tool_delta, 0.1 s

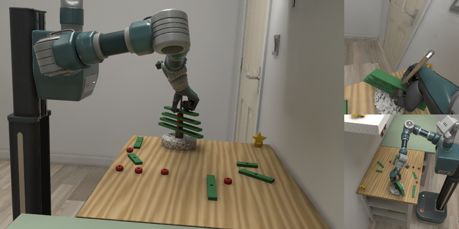R 48 276 1339, -17 96 21, 76 0 64, 10, tips 17 28 106, 18 63 108, 7 44 67, -10 42 59, -22 40 54. Base. Camera 409, 1 21 98, 100 -5 0

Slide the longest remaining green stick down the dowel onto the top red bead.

R499500504500500500501t500499500i500501500m500500500r500500500l500500500 B500500500
